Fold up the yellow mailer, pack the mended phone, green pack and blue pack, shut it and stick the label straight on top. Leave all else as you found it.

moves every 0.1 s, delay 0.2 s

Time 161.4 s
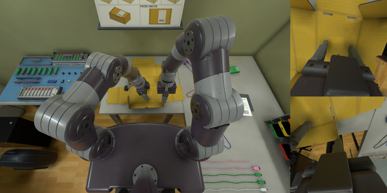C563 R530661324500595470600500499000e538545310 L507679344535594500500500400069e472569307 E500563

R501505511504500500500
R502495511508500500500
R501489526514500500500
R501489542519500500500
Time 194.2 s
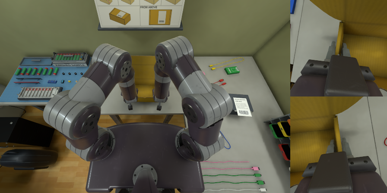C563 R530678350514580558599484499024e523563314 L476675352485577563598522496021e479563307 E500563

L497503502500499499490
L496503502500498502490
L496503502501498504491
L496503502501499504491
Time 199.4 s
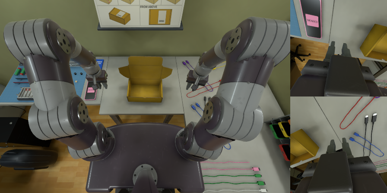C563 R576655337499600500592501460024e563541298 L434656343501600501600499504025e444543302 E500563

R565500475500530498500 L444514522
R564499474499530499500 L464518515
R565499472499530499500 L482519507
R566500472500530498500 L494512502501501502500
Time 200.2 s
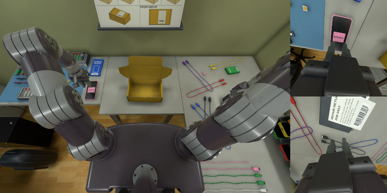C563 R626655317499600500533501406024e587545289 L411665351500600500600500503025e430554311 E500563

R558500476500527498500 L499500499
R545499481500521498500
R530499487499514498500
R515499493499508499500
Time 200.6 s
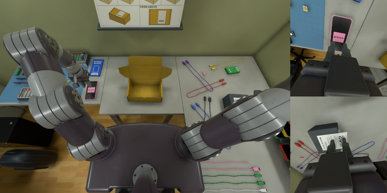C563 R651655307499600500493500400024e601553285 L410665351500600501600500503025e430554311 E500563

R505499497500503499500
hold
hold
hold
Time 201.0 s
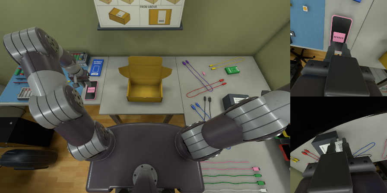C563 R657655305500600500483499401024e605556283 L410665351500600501600500503025e430554311 E500563

hold
L499499499
R499498499
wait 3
L499510501500500500540
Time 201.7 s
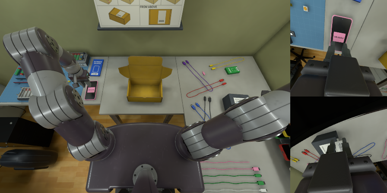C563 R657655305500600500483500401024e605556283 L410665351500600501600500503025e430554311 E500563

L499521502500500500540
L499529501500500500540
L499531501500500500532
L500526499
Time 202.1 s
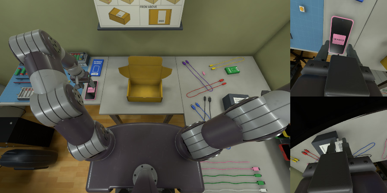C563 R657655305500600500483500401024e605556283 L410671352500600500600500503066e429557313 E500563

L500518499
L499510499
L499506499
L499503499
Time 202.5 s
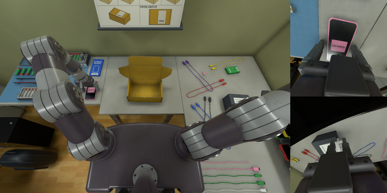C563 R657655305500600500483500401024e605556283 L410681352500600500600500503090e427565318 E500563

hold
hold
L500500499500500500477
L500499499
hold
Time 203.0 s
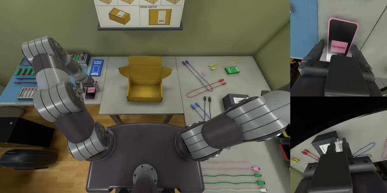C563 R657655305500600500483500401024e605556283 L410682352500600500600500503090e426566318 E500563

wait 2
L499497499
L499488499
L499476499
L500461499
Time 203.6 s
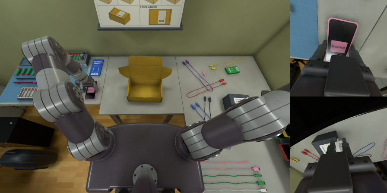C563 R657655305500600500483500401024e605556283 L410681352500600500600500503071e427565317 E500563

L504451498500501500500
L517454492500509500500
L531465486500519500500
L546478480499529500500
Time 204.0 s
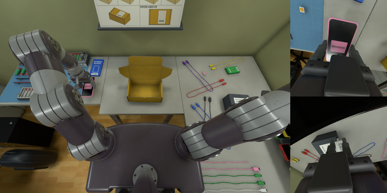C563 R657654305500600500483500401024e605556283 L412664352500600501600500501071e432552309 E500563

L557487477499536500500
L562493479499538499500
L563496484499538499500
L563498490500539499500
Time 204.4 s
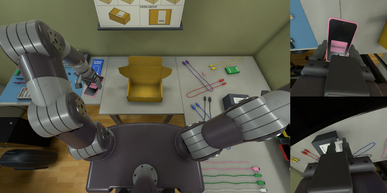C563 R657655305500600500483500401024e605556283 L429656345499600501593501464071e442544303 E500563

L565500495500541499500
L568501498499542499500
L569502500499542499500
L564501501500541498500
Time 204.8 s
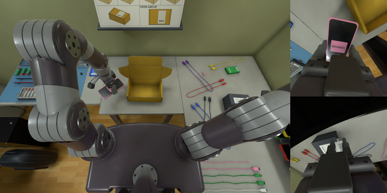C563 R657655305500600500483500401024e605556283 L456655340499600501558501419071e455541299 E500563

L558501503500536498500
L555502508500522499500
L552504511500509499500
L543503512
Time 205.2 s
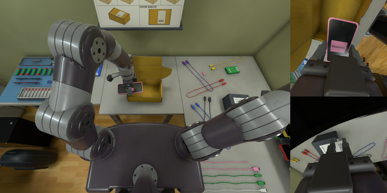C563 R657655305500600500483500401024e605556283 L486656341499600500500500400071e472545302 E500563

L530502510
L515501505
L505500501
hold
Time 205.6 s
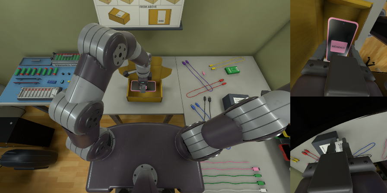C563 R656655305500600500483500401024e604556283 L502658346499600500496500400071e479549305 E500563

hold
L499510499
L499523499
L499536499
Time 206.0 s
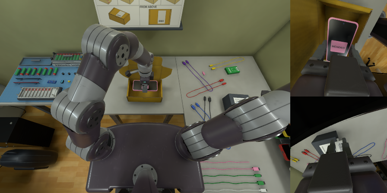C563 R657655305500600500483500401024e605556283 L502658346500600500496500400071e480550306 E500563

L499541500
L499536499
L499525499
L499515499
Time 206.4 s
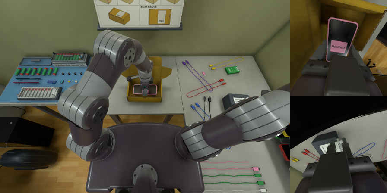C563 R657655305500600500483500401024e604556283 L502674346500600500496500400071e483560313 E500563

L499509499
L500503499
hold
hold
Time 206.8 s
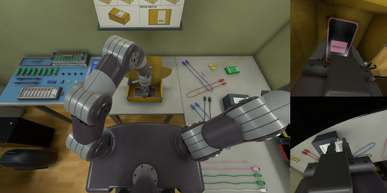C563 R657655305500600500483500401024e604556283 L502681346500600500496500400071e484564315 E500563

hold
L499499499500500500510
hold
hold
hold
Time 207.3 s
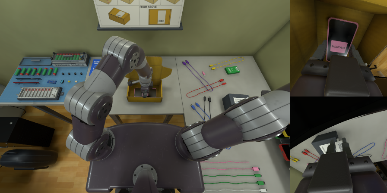C563 R657655305500600500483500401024e604556283 L502681346500600500496500400079e485564315 E500563

L499494499
L499484499
L499471499
L499459498
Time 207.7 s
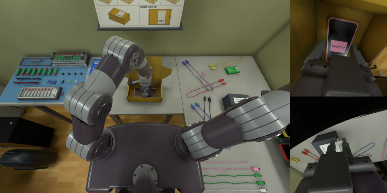C563 R657655305500600500483500401024e604556283 L502680346500600500496500400081e484563314 E500563

L492454496
L481456492
L465466489
L448480486
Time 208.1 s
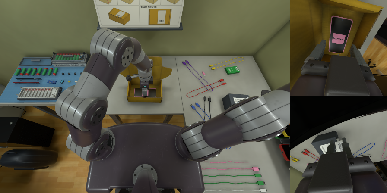C563 R656655305500600500483500401024e604556283 L500662345500600501496501400081e478549305 E500563

L438492487499494500500
L434498492500484500500
L433499495500478501500
L432500497499477501500
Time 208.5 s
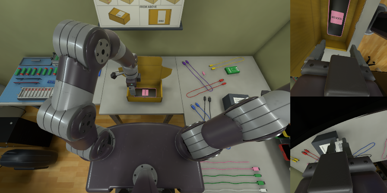C563 R657655305500600500483500401024e605556283 L479655341501600500503500400081e464542300 E500563

L434500503499476501500
L436500512500474502500
L448500529500473502500
L466500547500473501500
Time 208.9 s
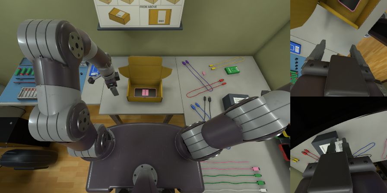C563 R657655305500600500483500401024e605556283 L451655342501600500537500407081e451542301 E500563

L485500559500474501500
L499501564500476501500
L511501565502477500500
L521502563506477498500
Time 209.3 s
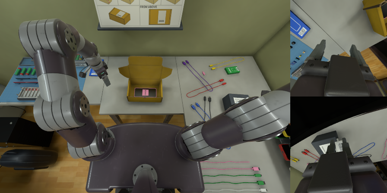C563 R657655305500600500483500401024e605556283 L440655359501600500566499424081e447548310 E500563

L529502558509478497500
L534503552510480497500
L532502543509483497500
L524502531507487497500
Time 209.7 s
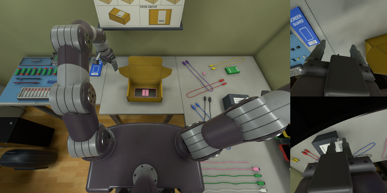C563 R657655304500600500483500401024e605556283 L450656388502600507588502453081e452563326 E500563

L514501518504492498500
hold
hold
hold
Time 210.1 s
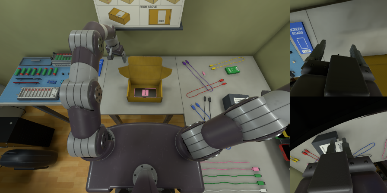C563 R657655304500600500483500401024e605556283 L459656399503599514595502468081e456567329 E500563

hold
B501500502
B502500504
L499500500 B503500506
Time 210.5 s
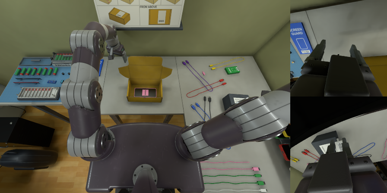C563 R657655304500600500483500401024e605556283 L459656399503599515595502468081e456567329 E500563

B504500507
B504500508
B504500508
B504500507
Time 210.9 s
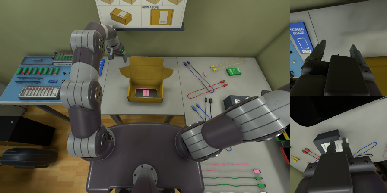C563 R657655305500600500483500401024e605556284 L459657399503599515595502468081e455568329 E500563

B504500506
B503500505
B502500504
hold
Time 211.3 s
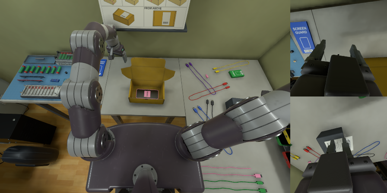C563 R657655305500600500483500401024e604556284 L459656400503599515595502468081e455568330 E500563

hold
hold
hold
B498500496
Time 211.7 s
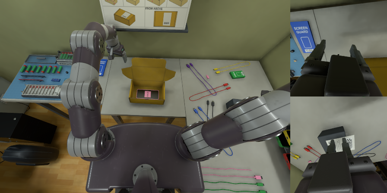C563 R656655305500600500483500401024e604556284 L459656400503599515595502468081e455568330 E500563

B493500486
B490500482
L503499499
hold
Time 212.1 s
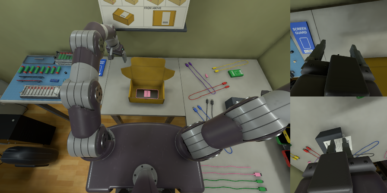C563 R657654305500600499483499401024e605556285 L459657400503599515595502468081e456568330 E500563

hold
hold
hold
hold
